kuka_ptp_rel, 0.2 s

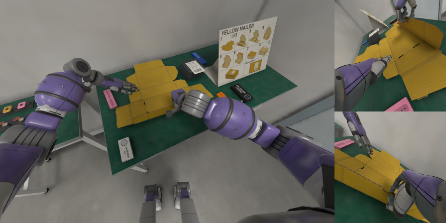R joints 54 36 -58 124 11 -80 56, 449 -65 857, 9 2 -100, 98 18 9, 0, tips 17 40 106, 19 54 106, 6 45 63, -10 43 56. L joints 62 33 -28 72 68 -79 -54, 552 232 828, -6 9 -99, -42 90 10, 29, tips 56 -104 74, 26 -143 97, 4 -153 102, -18 -145 98. Torso joints 447. Base. Head -4 59. Camera 147 -4 1316, 52 -4 -86, -7 -100 0

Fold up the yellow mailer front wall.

R: PTP_REL {A1 -3.83, A2 1.25, A3 -1.21, A4 -0.14, A5 -6.17, A6 4.81, A7 1.98}
R: SET_thumb({thumb_x -2.4, thumb_y -9.4, thumb_z 5.4})
R: SET_index({index_x -1.4, index_y 6.8, index_z 4.9})
L: PTP_REL {A1 -8.62, A2 4.10, A3 7.97, A4 0.93, A5 6.10, A6 8.49, A7 -7.04}
